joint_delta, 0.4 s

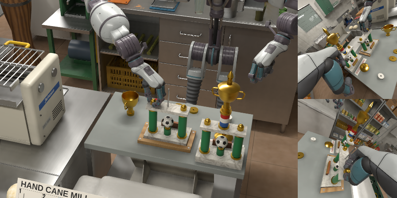R joints 110 48 -109 96 111 -44 -28, 715 -148 194, 0 -1 -100, 42 91 -1, 13, tips 22 43 152, 34 76 154, 8 76 154. L joints 77 72 -57 124 77 -68 21, 578 270 284, -1 0 -100, -86 51 1, 29, tips 24 -24 133, 24 -92 135, 9 -54 93. Torso joints 552. Base. Camera 2157 236 1273, -78 -22 -58, -27 96 0

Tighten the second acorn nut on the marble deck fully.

R577498400585227573984487t501516495i499492497m500491496 L499499499499499500500501t500501500i500500500m500500500
